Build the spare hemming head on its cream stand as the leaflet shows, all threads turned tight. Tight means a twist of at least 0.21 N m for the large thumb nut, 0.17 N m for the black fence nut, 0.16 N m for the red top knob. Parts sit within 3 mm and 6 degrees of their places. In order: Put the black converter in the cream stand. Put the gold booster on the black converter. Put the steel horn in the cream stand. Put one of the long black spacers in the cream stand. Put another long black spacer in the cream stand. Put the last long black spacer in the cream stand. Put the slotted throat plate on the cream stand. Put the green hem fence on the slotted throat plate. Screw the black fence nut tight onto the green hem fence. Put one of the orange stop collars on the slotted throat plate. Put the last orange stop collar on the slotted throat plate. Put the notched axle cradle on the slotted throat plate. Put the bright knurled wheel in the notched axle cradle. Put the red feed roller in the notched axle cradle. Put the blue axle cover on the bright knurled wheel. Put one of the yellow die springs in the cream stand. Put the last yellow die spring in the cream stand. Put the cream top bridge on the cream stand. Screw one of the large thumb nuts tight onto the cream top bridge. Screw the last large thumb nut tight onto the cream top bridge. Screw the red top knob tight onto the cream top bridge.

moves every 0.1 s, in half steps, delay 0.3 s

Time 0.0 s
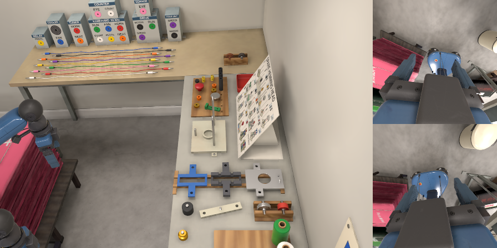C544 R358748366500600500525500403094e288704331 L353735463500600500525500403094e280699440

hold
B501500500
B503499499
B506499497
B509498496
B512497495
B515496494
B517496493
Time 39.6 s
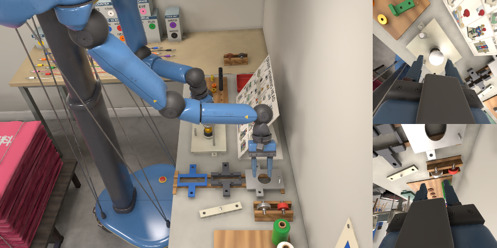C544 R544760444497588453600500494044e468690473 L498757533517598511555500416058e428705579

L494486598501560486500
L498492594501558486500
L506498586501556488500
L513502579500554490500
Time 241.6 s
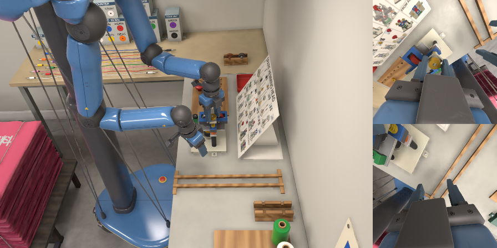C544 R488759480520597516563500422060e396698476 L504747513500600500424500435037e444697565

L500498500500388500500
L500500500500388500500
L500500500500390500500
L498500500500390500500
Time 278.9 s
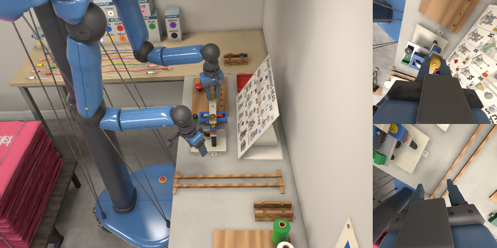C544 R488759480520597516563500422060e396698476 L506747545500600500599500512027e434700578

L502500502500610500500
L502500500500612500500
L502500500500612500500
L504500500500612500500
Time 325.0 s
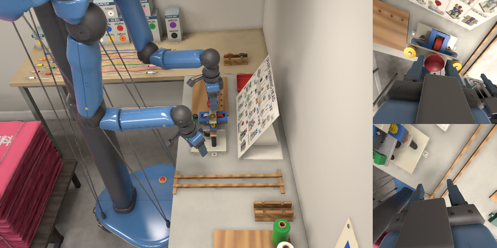C544 R488759480520597516563500422060e396698476 L505743529500600500520500402057e440699572

L500498500500382500500
L500498500500410500500
L500500500500456500500
hold
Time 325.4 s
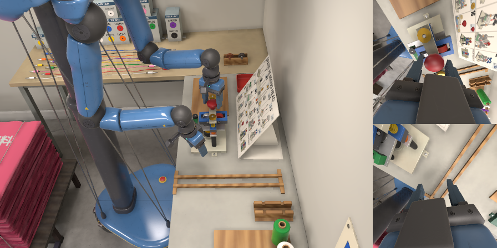C544 R488759480520597516563500422060e396698476 L505743529500600500589500455057e440699572

hold
hold
L500498500500500500478
hold
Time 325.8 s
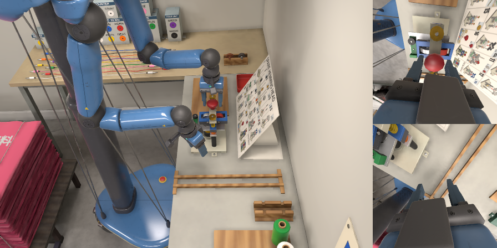C544 R488759480520597516563500422060e396698476 L505743529500600500599500484057e440699572

L500500500
hold
hold
hold
L500500500500528498500
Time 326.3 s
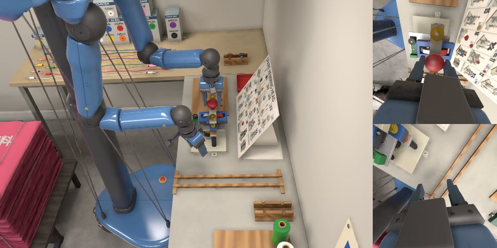C544 R487759480520597516563500422060e396698476 L505743529500600500599500484049e440699572

L500500500500576498500
L500500500500606500500
L502500500500616500500
L502500500500618498500
L502500500500618500500
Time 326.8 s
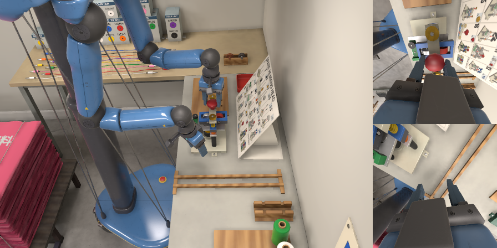C544 R488759480520597516563500422060e396698476 L505743529500600500591500458049e439699573

L502500500500618500500
L502500500498618500500
L502502500498618500500
L502502500498618500500
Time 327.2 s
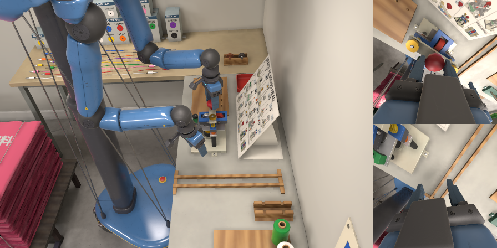C544 R487759480520597516563500422060e396698476 L505743530500600501525501403049e440699572

L502502500498618500500
L502502500498618500500
L502502500500618502500
L502502498500618502500
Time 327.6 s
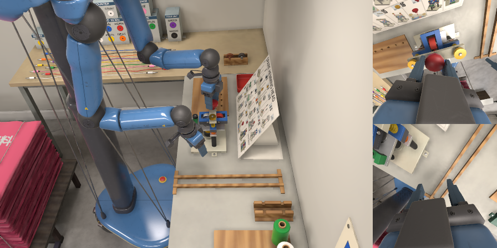C544 R487759480520597516563500422060e396698476 L505743530500600501440500420049e439699572

L500502498498618502500
L500502500498618502500
L500502500500618502500
L500502500500618502500
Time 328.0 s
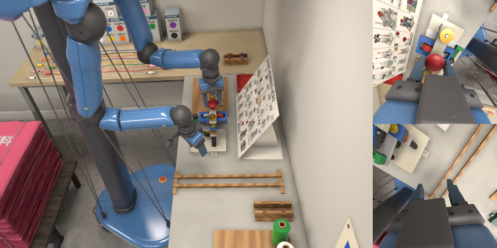C544 R487759480520597516563500422060e396698476 L505743530501600501400501496049e439699572

L500502500500618502500
L500502500500618502500
L500502500500618502500
L500502500502618500500
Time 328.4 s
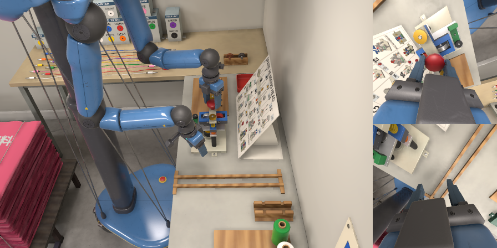C544 R488759480520597516563500422060e396698476 L505743530501600500434501575049e439699573

L500502500502590500500
L500502500502544500500
hold
hold
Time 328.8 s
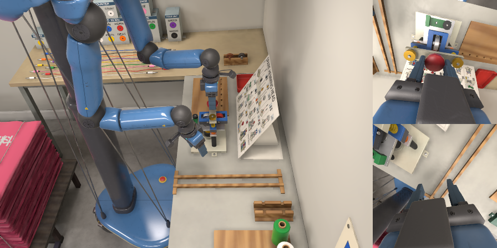C544 R488759480520597516563500422060e396698476 L505743529500600499518500598049e439699573

L500502500502498500510
L500502500502498500508
hold
hold
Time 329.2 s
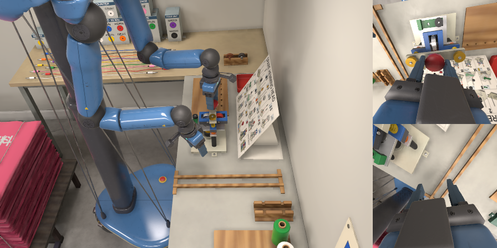C544 R488759480520597516563500422060e396698476 L505743529500600499537500593049e439699573

L500500500500492500500
L500498500500450500500
L500498500500406500500
L500500500500386500500
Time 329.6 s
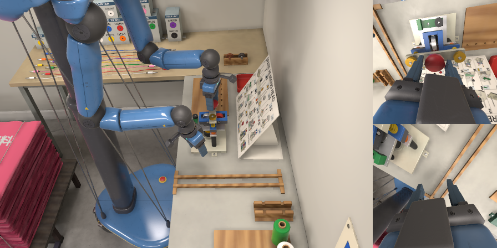C544 R488759480520597516563500422060e396698476 L505743529500600500536500593057e439699573

L500500500500382500500
L500500500500382500500
L500500500500382500500
L498500500500382500500
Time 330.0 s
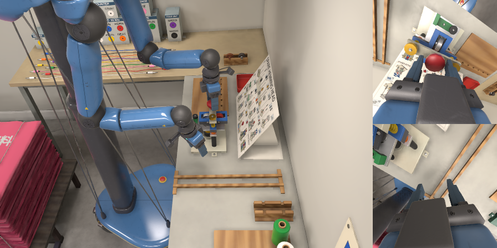C544 R488759480520597516563500422060e396698476 L505743529500600500467500595057e439699573

L498498500500382500500
L500498500500382500500
L500500500500382500500
L500500500500382502500
